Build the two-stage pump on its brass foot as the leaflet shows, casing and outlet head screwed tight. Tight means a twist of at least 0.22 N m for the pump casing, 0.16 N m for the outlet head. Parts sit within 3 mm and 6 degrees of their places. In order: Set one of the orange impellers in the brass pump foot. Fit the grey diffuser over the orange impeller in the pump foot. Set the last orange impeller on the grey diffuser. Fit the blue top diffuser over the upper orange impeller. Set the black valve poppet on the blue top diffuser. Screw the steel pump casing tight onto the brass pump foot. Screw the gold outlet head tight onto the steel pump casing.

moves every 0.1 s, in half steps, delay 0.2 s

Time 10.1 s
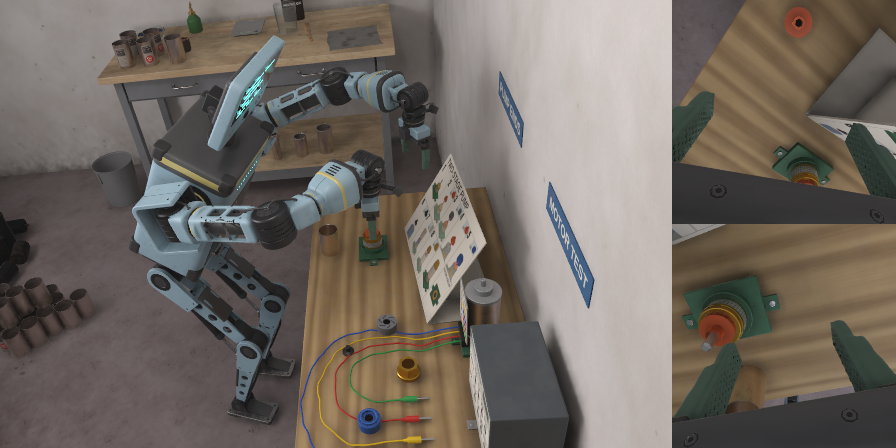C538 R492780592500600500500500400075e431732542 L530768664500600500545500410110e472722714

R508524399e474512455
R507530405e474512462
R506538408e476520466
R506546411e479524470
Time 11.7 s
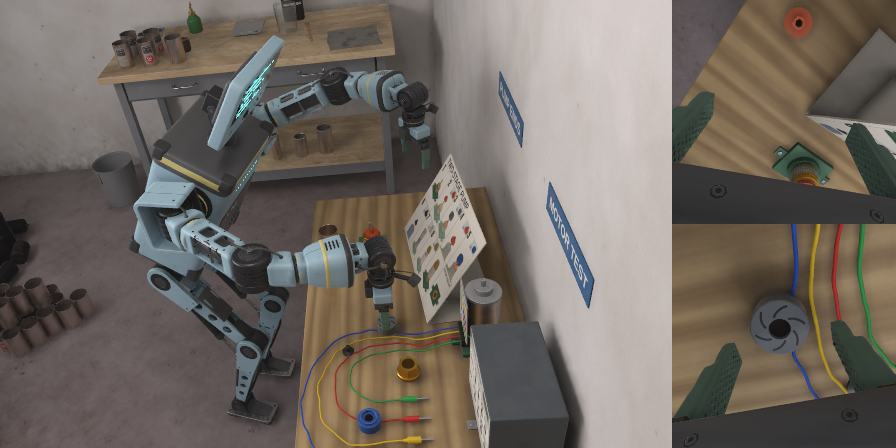C538 R497805535501600500501500400075e420746525 L530768664500600500545500410110e472722714

R502526503
R503534505
R504532502
R503526500
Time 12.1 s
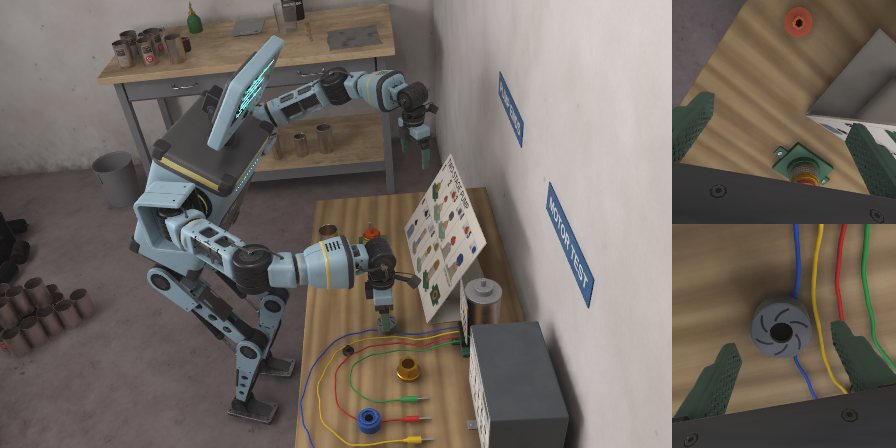C538 R497809536501600500501500400075e420748525 L530768664500600500545500410110e472722714

R500520500
hold
R500502500
hold
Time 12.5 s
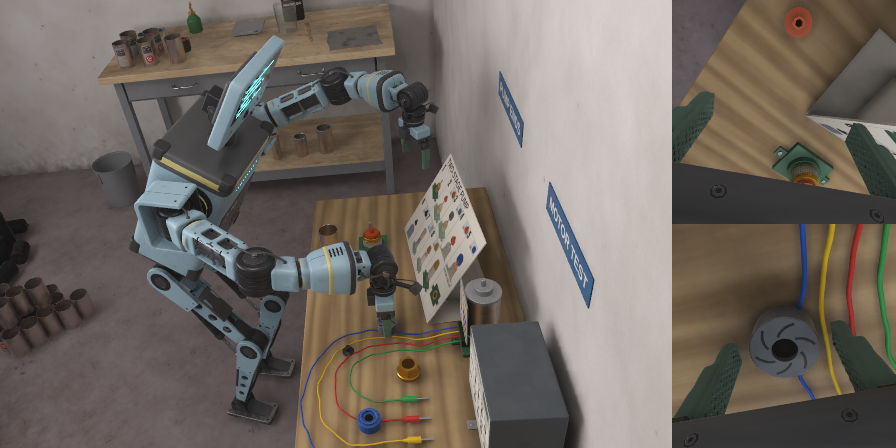C538 R498814536500600500501500400075e421751526 L530768664500600500545500410110e472722714

hold
R500500500501500502460
R500500500501500502460
R500500500500500500460
R500500500500500500460
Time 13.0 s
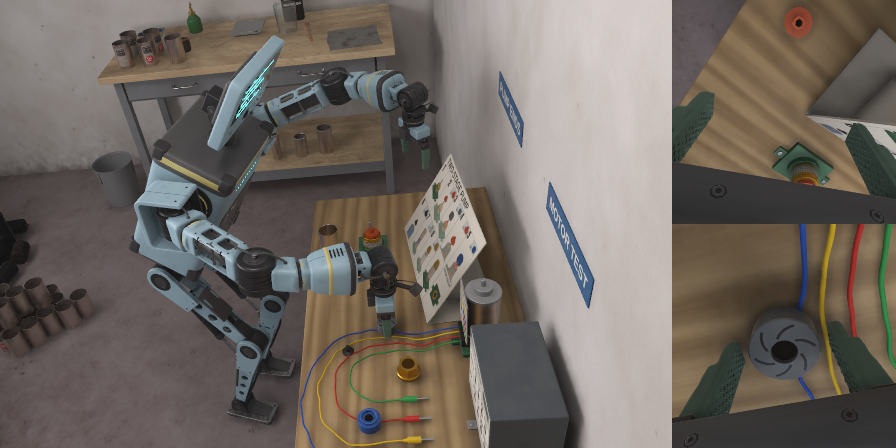C538 R498814536500600500501500400055e421751526 L530768664500600500545500410110e472722714

R500500500500500500490
R500500500500500500490
R500490500500500500490
R500472500e499480498
R499452516
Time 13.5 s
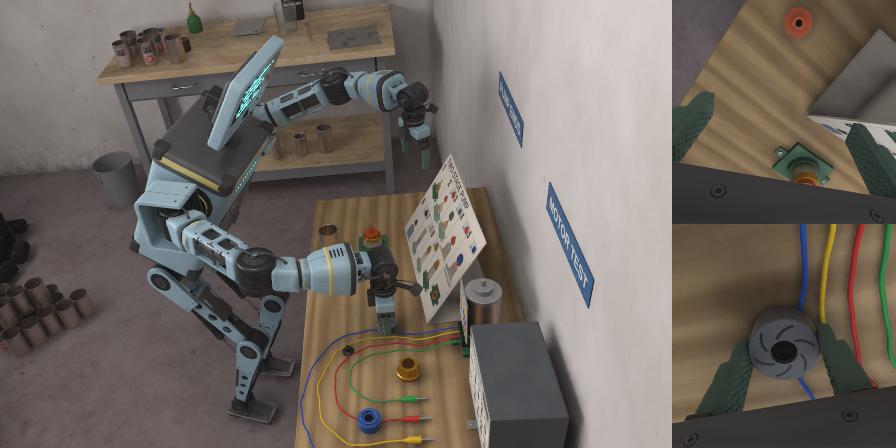C538 R498814536500600500501500400053e421750526 L530768664500600500545500410110e472722714

R496436539
R495428559
R495430574
R494438579e513462518
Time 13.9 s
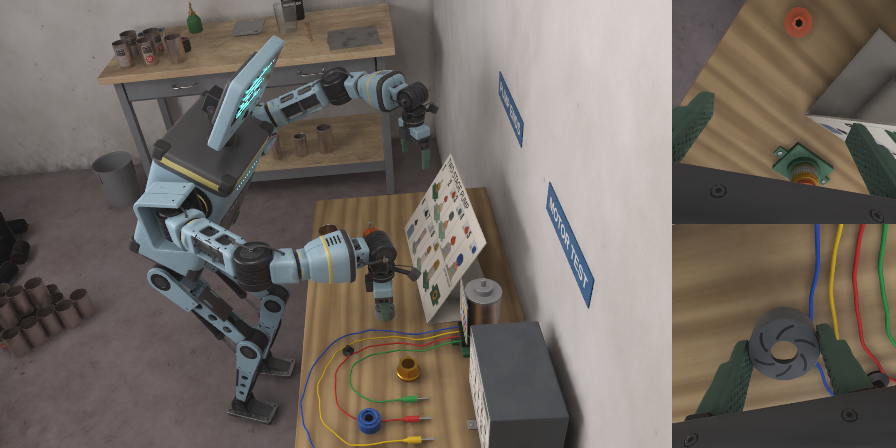C538 R497800544500600500501500400053e421744526 L530768664500600500545500410110e472722714

R495442584500500500500
R493446588
R492452593
R493460595
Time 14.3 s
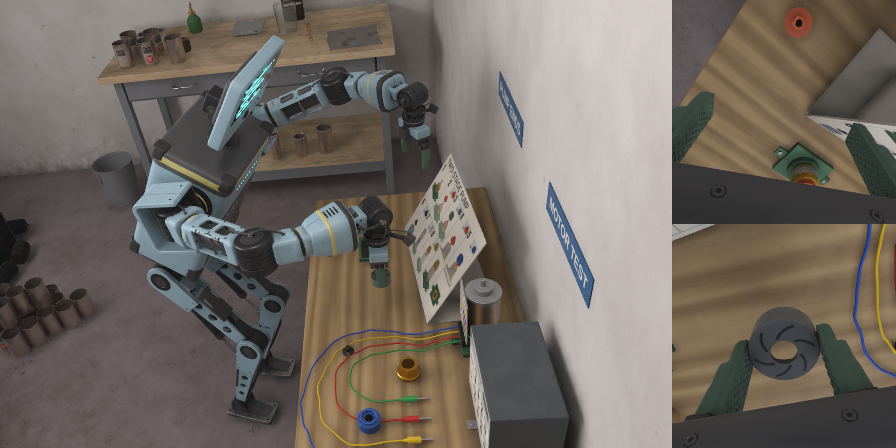C538 R495788562500600500501500400053e424736531 L530768664500600501545500410110e472722714

R491468596500500500500
R493478598e526482545
R492486601e527484549
R492494603e528488554
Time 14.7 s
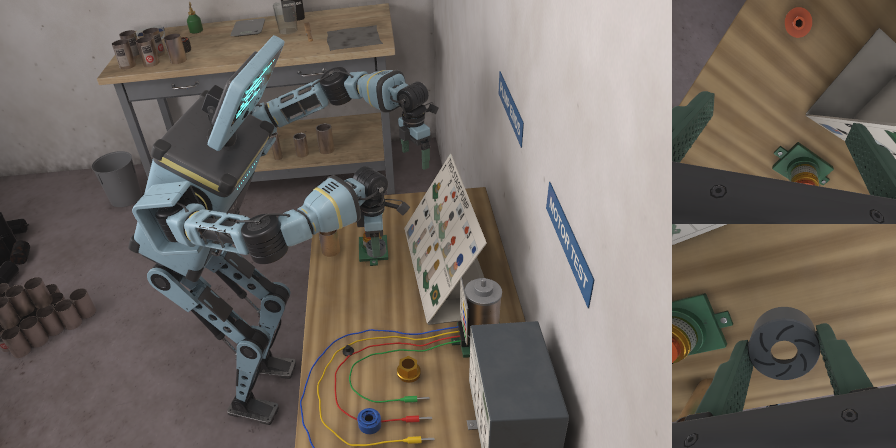C538 R493780583500600500501500400053e429732539 L530768664500600501545500410110e472722714

R493500602e527494557
R493504598e524498556
R492510593e522500556
R493514578
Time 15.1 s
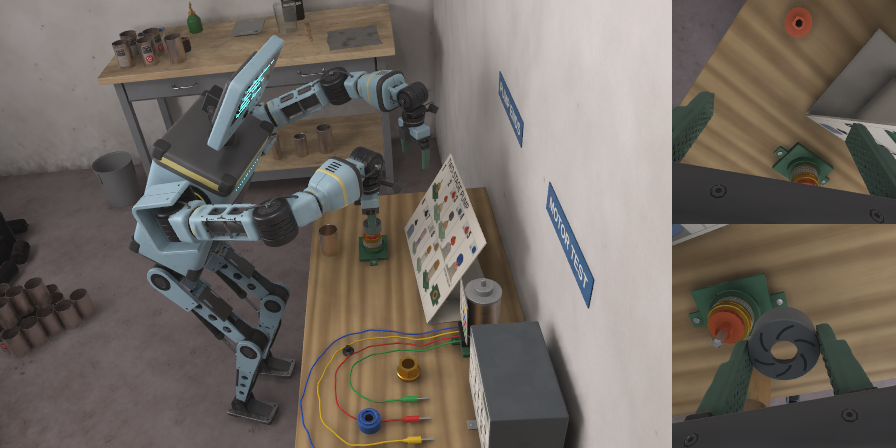C538 R491780606500600500500500400053e436731552 L530768664500600500545500410110e472722714

R497516556
R498514533
hold
hold
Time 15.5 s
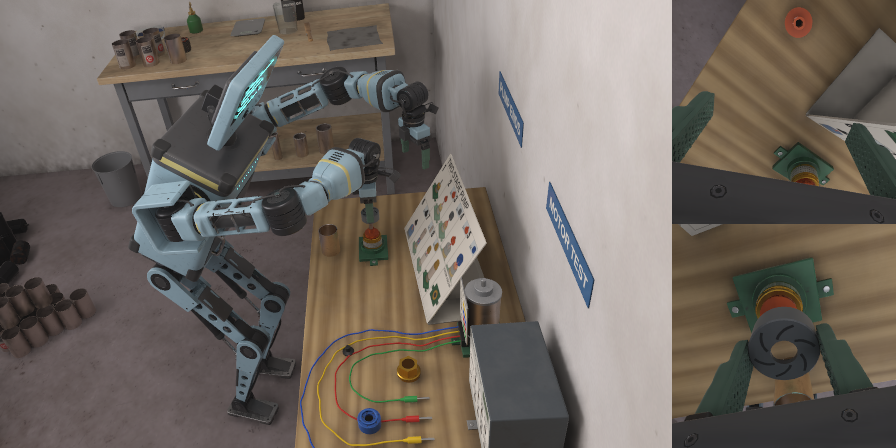C538 R490783619500600500501500400053e439732561 L530768664500600500545500410110e472722714

hold
R500500500499500498500
hold
hold
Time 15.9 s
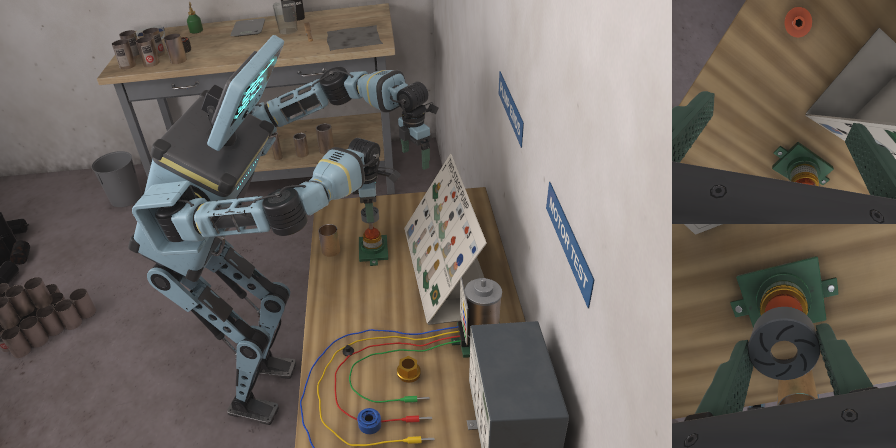C538 R490783619501600500501500400053e439732561 L530768664500600500545500410110e472722714

R500518500501500502500
R500536500
R499550498
R499554498
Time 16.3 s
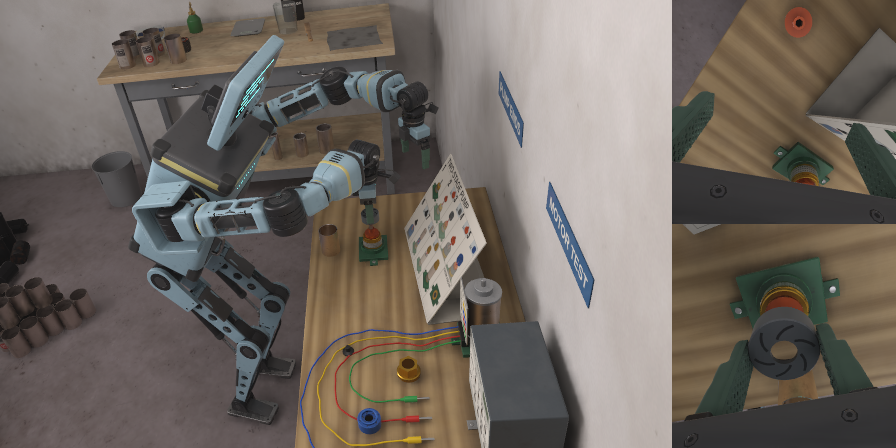C538 R490787619500600500500500400053e439734560 L530768664500600500545500410110e472722714

R500544500
R500530500
R500522500
R500518500
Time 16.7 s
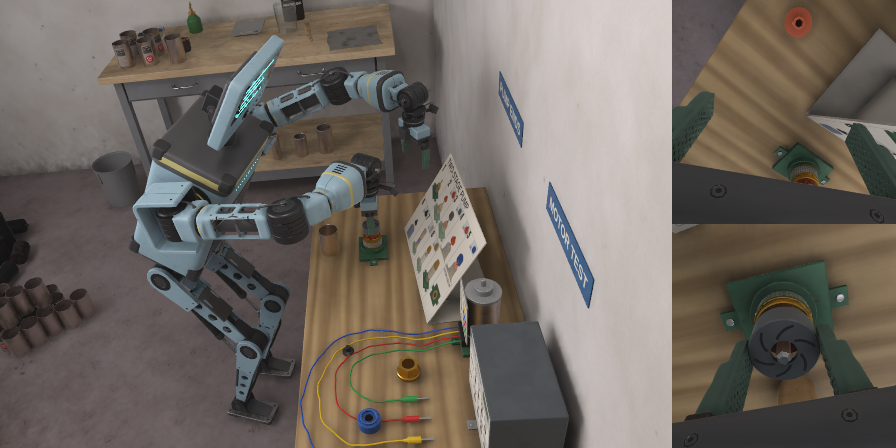C538 R490797619500600500500500400053e440739560 L530768664500600500545500410110e472722714

hold
R500502500
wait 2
R500502500501500502523
hold
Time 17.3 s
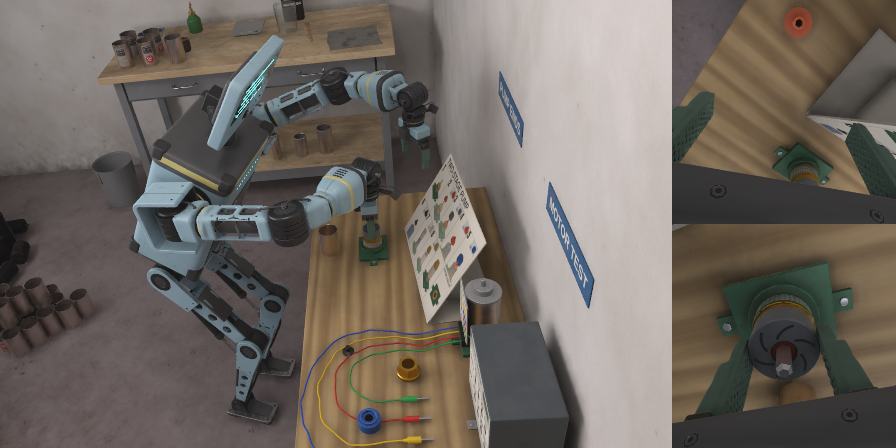C538 R490799619500600500501500400053e440741560 L530768664500600500545500410110e472722714

hold
hold
hold
hold
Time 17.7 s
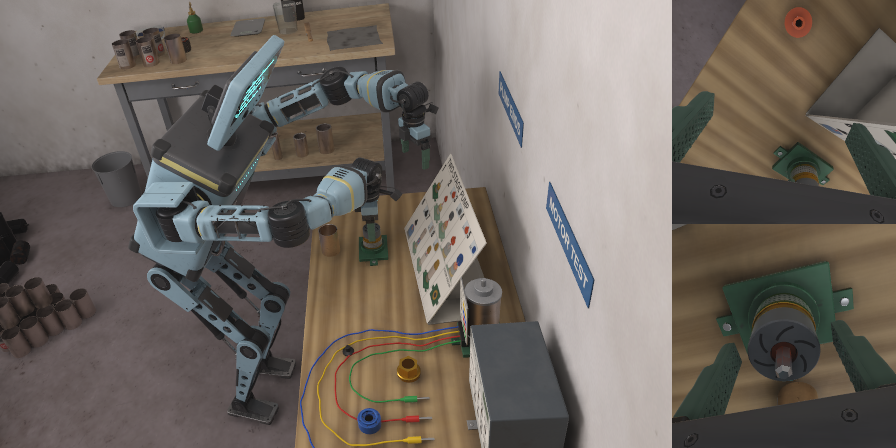C538 R490799619499600501500501400076e440741560 L530768664500600500545500410110e472722714

R500490500e500484503
R500472500e498478501
R500450497e496472498
R498430490
R492424467
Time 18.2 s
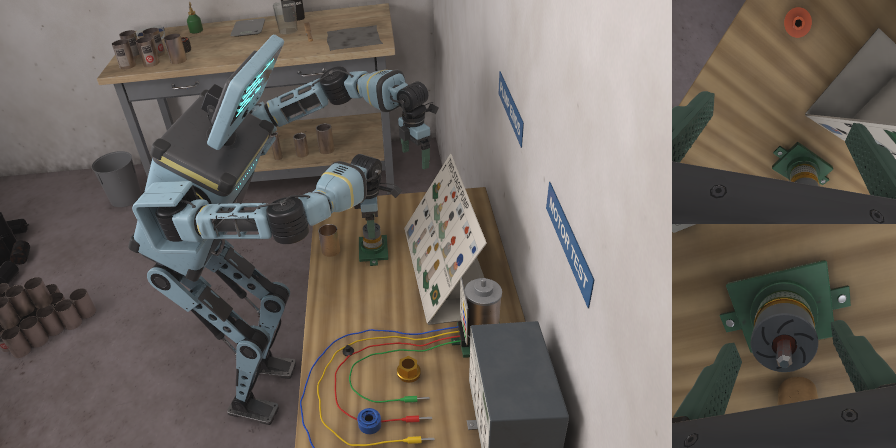C538 R490793619499600501501501400076e439737560 L530769664500600501545501410110e472723714

R480442436
R474464413500498500500
R473478405e458486419
R471488403 Le498498501
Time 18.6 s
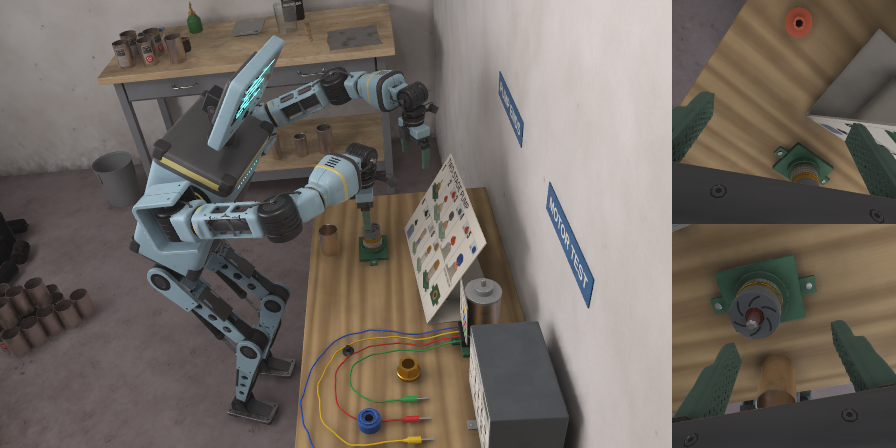C538 R487780606500600501501501400076e434731549 L530768664500600500545500410110e472722714

R471494403498498501500
R472496400
R470502401
R471500403
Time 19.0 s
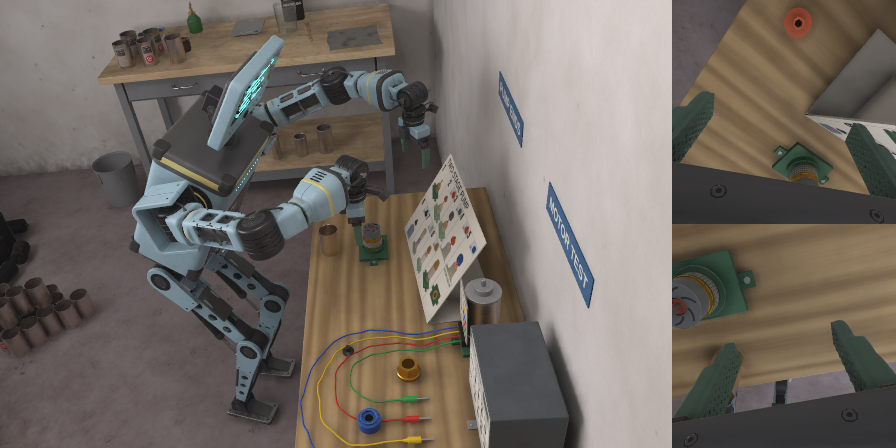C538 R480779584500600500502500400076e423730532 L530768664500600500545500410110e472722714

R471500403500498500500
R470500401e441506446
R472500400e440504452
R472500400e441504458
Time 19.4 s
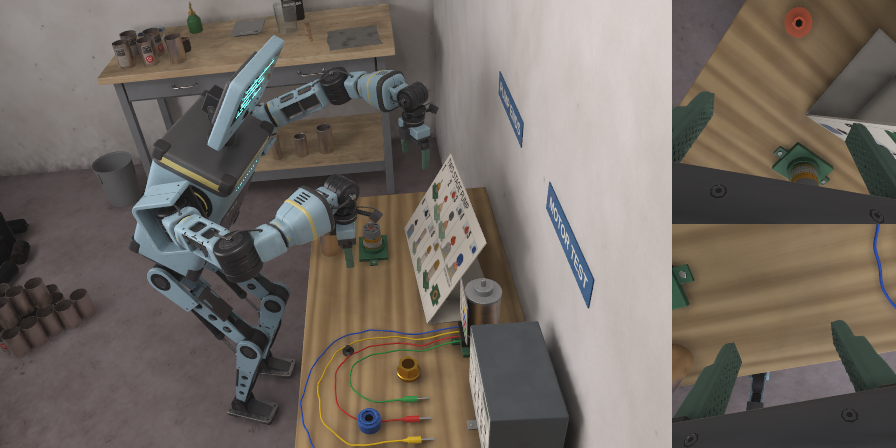C538 R474779563500600501503500400076e411733518 L530768664500600500545500410110e472722714

R471502403498498501500
R470498401
R470500401500498500500
R471502403
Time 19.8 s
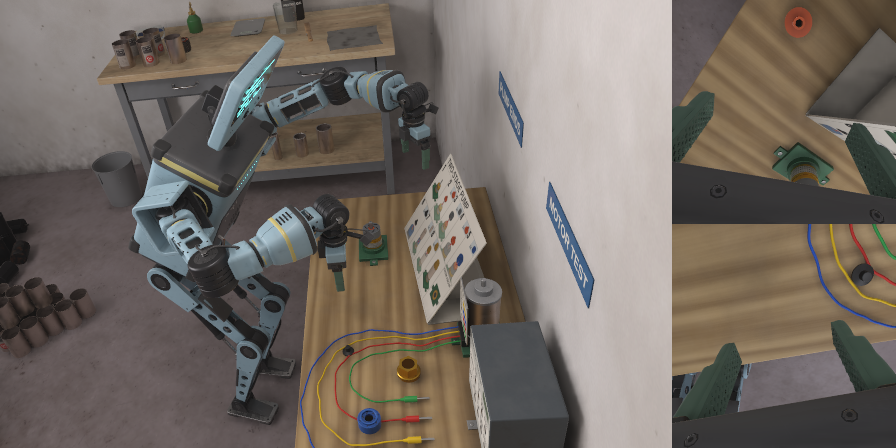C538 R468778541500600500504500400076e397735509 L530768664500600500545500410110e472722714

R471500403e452502480
R472500400
R471500403500498500500
R471500403
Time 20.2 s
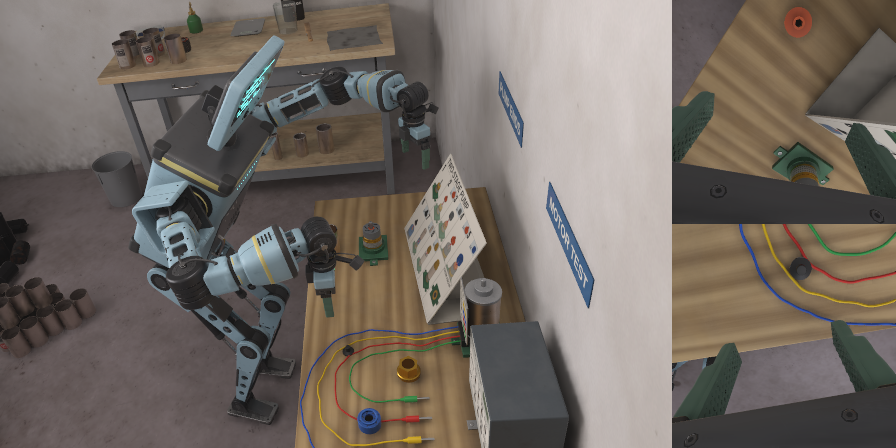C538 R462778519500600500505500400076e386736505 L530768664500600500545500410110e472722714

R470500401
R470502401
R471502403498498501500e485498496
R473502402e489494498
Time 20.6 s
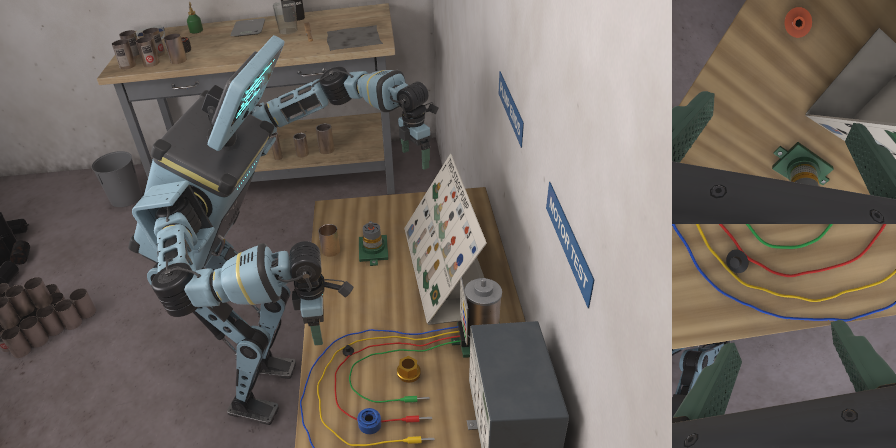C538 R455779497500600501506501400076e379739502 L530768664500600500545500410110e472722714

R473502402
R472506407
R473510412500498500500
R480512426
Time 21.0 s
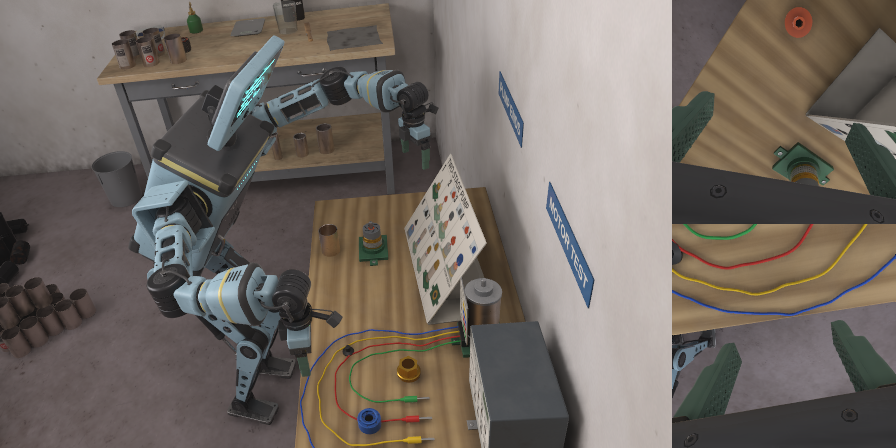C538 R449779475500600500507500400076e378738502 L530768664500600500545500410110e472722714

R486514449
R491512470
R496506488
hold
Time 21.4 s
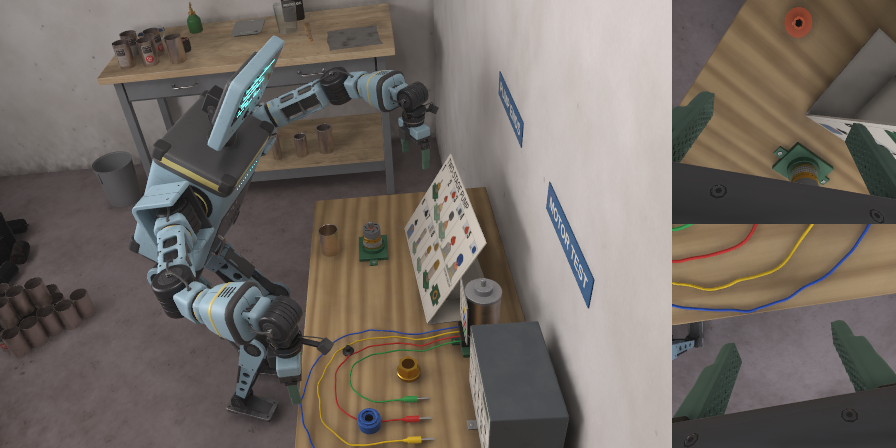C538 R446782463500600501508501400076e380739502 L530768664500600500545500410110e472722714

hold
hold
B504498503
B516494511
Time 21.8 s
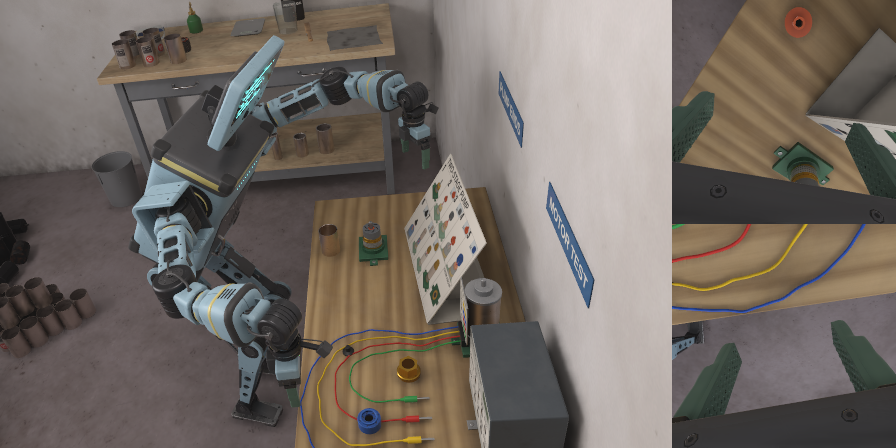C538 R446782463500600500508500400076e380739502 L530768664500600500545500410110e472722714

R503502498 B530490522
B540486529
B541485530
B533488523
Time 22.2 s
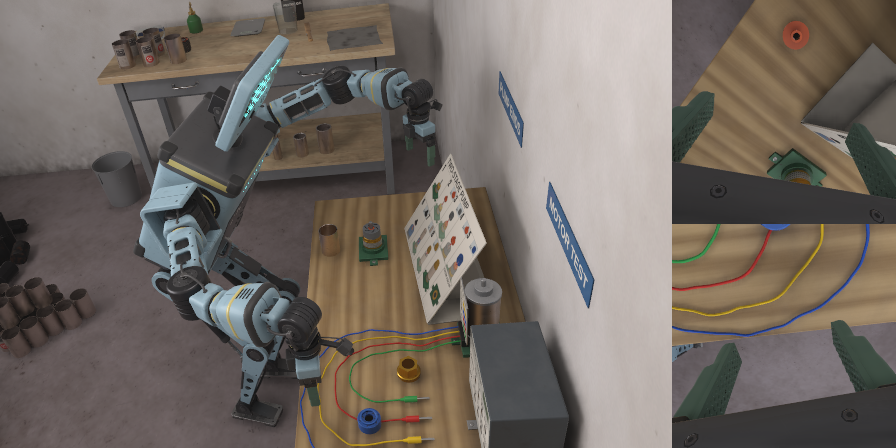C538 R466782461500600500513500401076e398739497 L538768667500600500550500413110e478722714

B518494513
hold
hold
hold
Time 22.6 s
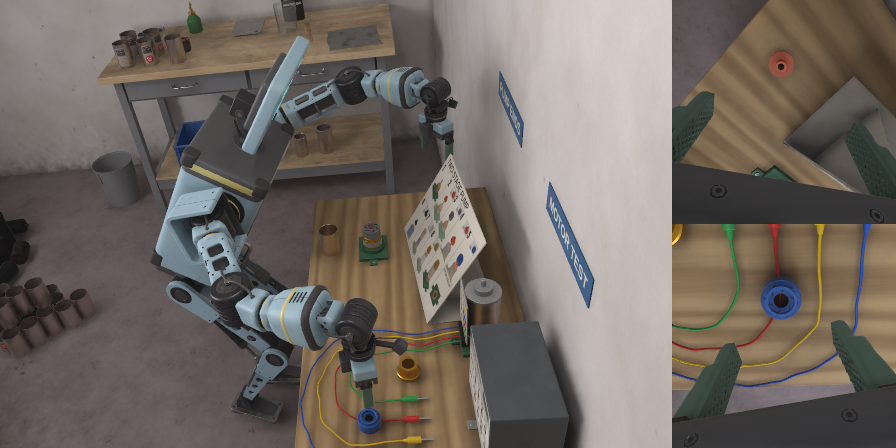C538 R484783461499600500518500402076e414739493 L546769669500600501554501416110e483722714

hold
hold
hold
hold
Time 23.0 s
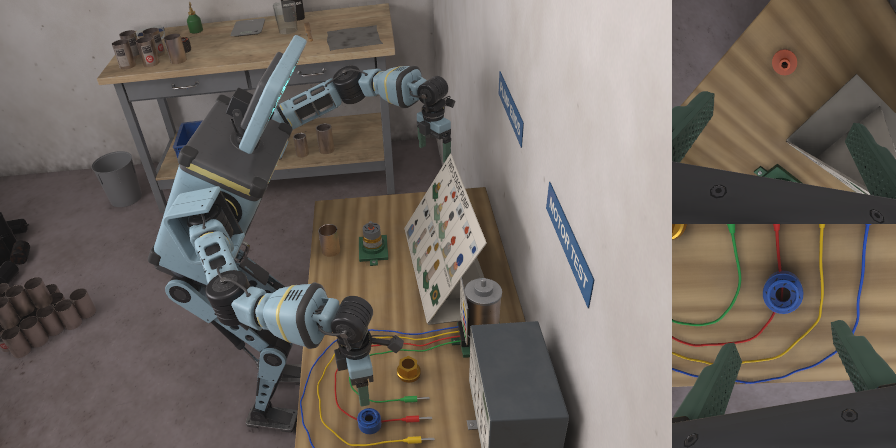C538 R482782461500600500518500402076e413739494 L545769670500600501554500416110e483722714

hold
hold
L500522500500500500460
L500548500500500500460
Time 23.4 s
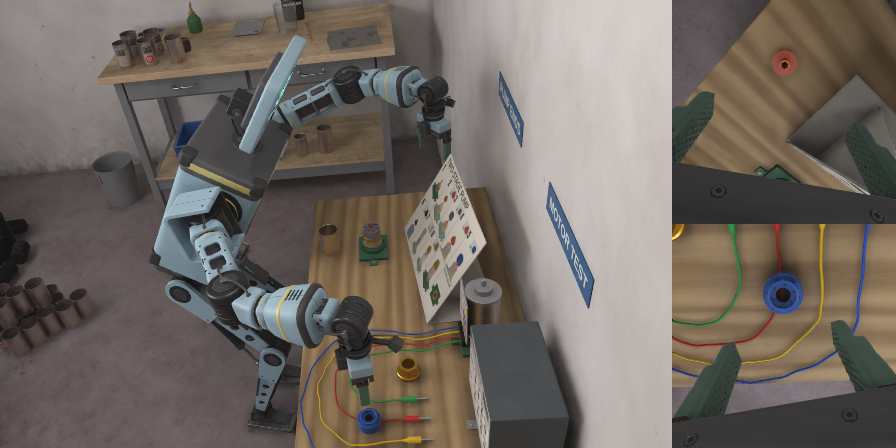C538 R482782461500600500518500402076e413739494 L545768670500600500554500416110e483722714

L501576502500500500460
L502594499500500500460
L502600499500500500469
L500598500
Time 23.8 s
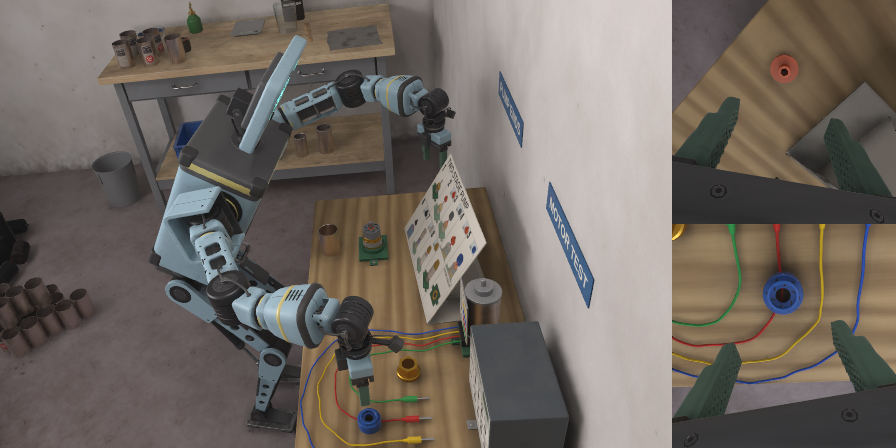C538 R482782461500600500518500402076e413739494 L545784670500600501553501416057e484729716

L500590500
L500576500
L500554500e503520498
L500532500
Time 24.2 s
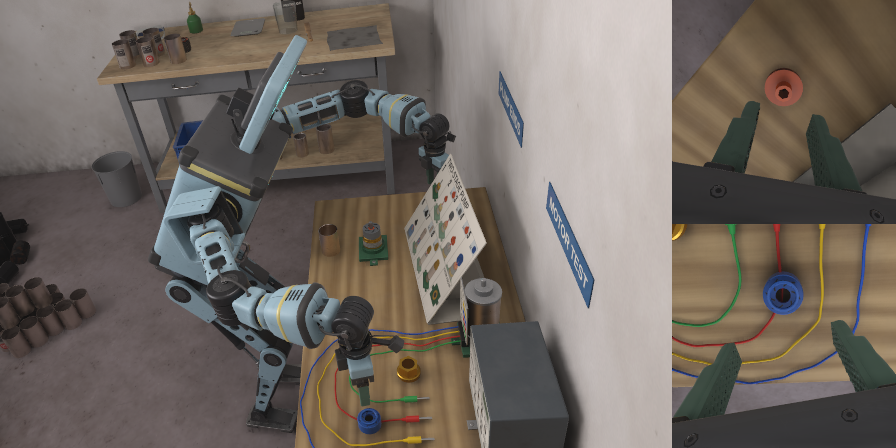C538 R482782461500600500518500402076e413739494 L545803670500600501553501415040e486739717

L500514500499498498500
L500504500
hold
hold
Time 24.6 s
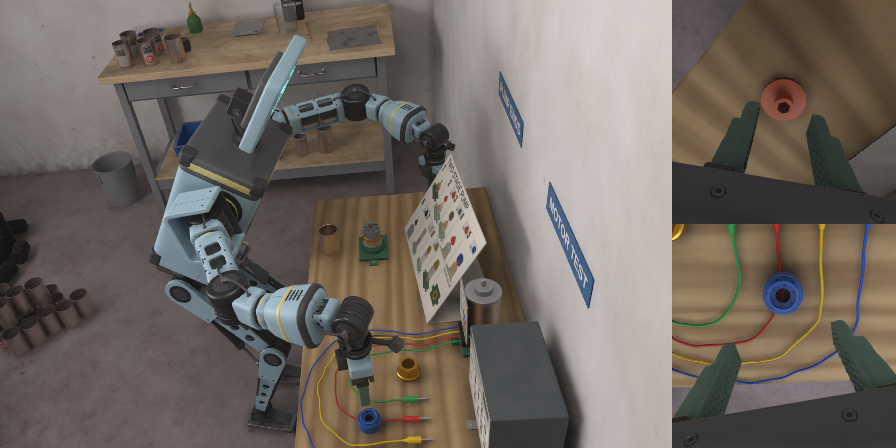C538 R482782461500600500518500402076e413739494 L545808670500600500554500416040e486740717

L500510500
L500522500
L501530502
L501530502
L500524500
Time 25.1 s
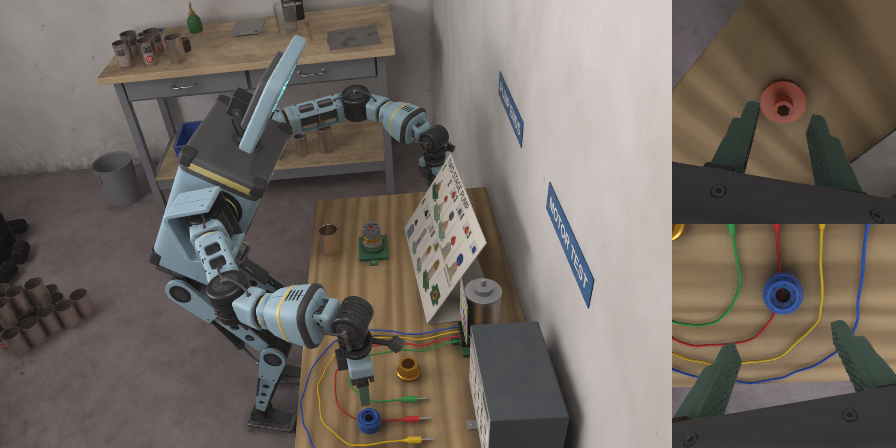C538 R482782461500600500518500402076e413739494 L545811670500600500554500416040e486742717

L500518500
L500510500
hold
hold
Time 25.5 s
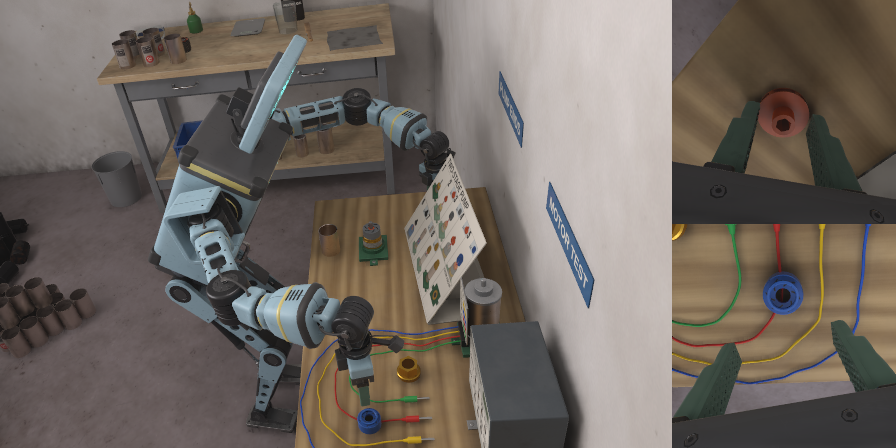C538 R482782461500600500518500402076e413739494 L545816670500600500554500416040e486744717

hold
L500498500498500501460
hold
hold
hold
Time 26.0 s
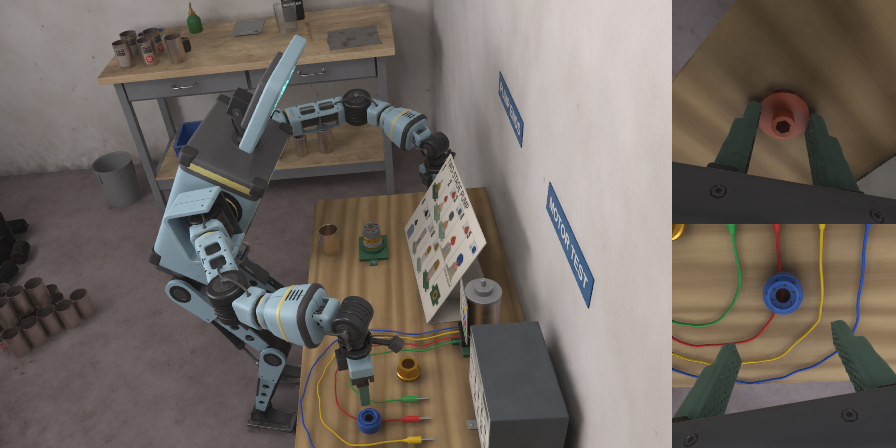C538 R482782461500600500518500402076e413739494 L545816670500600500554500416023e486744717

hold
hold
L500490500
L500472500
L500446500500498500500
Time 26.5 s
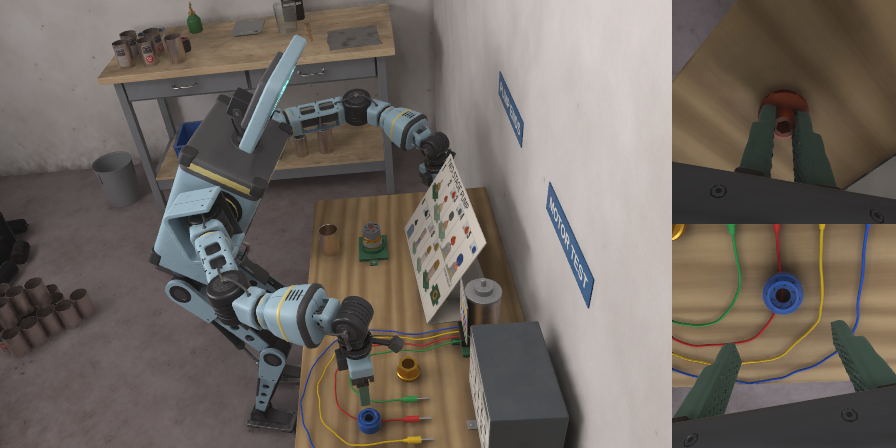C538 R482782461500600500518500402076e413739494 L545815670500600500554500416015e486744717

L496420498500494500500
L495402496503492500500
Re500502500 L495398496501488502500e492446496
L492398491500486500500
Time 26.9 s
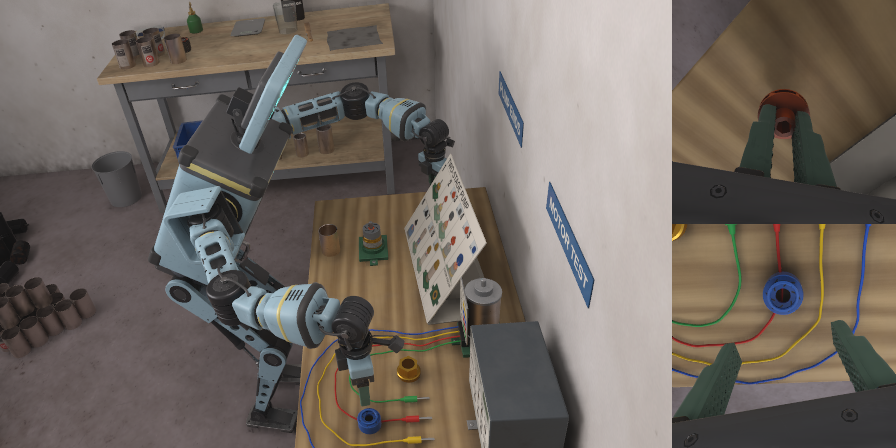C538 R482782461500600500518500402076e413739494 L545799670500600500557500418015e485736718

L481402484500486500500
L463420467500486500500
L443450450500484500500
L430476434500484500500
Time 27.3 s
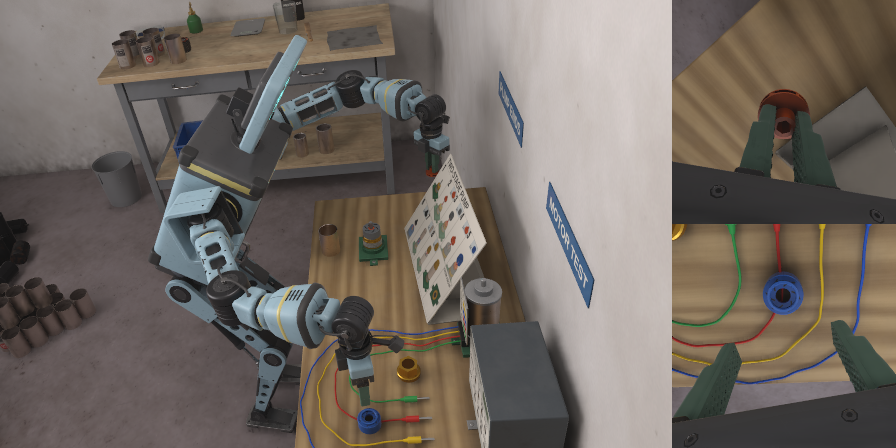C538 R482782461500600500518500402076e413739494 L540778665500600500566500425015e483726717

L425490428500486500500e495474486
L425500431501488502500
L422500430501488502500
L424500429500486500500
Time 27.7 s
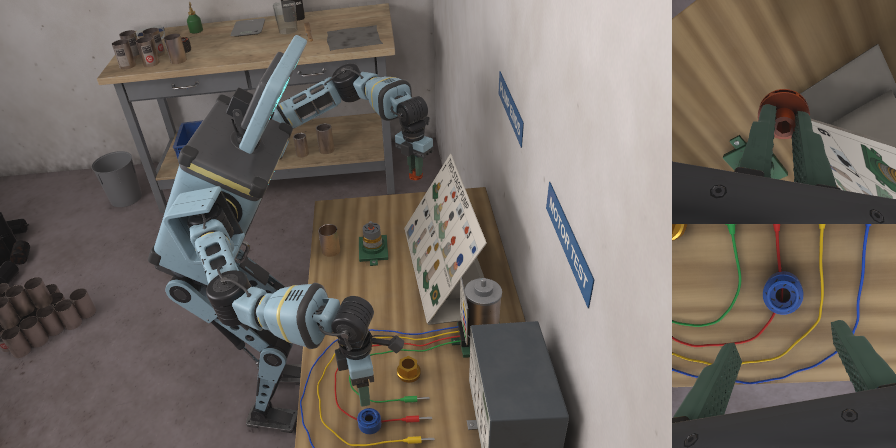C538 R482782461500600500518500402076e413740494 L524775650500600501574500432015e482720715

L424500429498486501500
L424502429498488501500
L424502429500488500500
L425510431500486500500e499484450
